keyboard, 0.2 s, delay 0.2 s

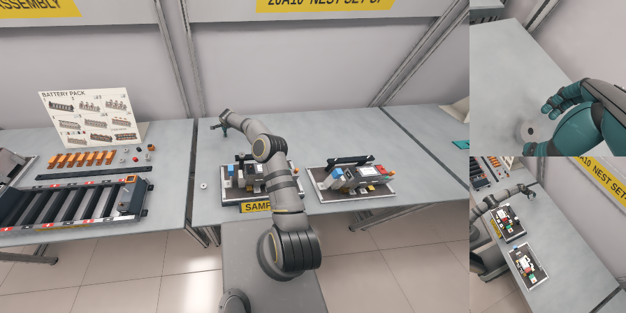R -56 650 677, 0 100 -1, -10 1 100, 41, tips 13 13 104, 18 66 105, 4 68 105. Base. Head -6 53. Camera 690, 0 80 61, 100 0 0

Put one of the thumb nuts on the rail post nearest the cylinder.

> f1
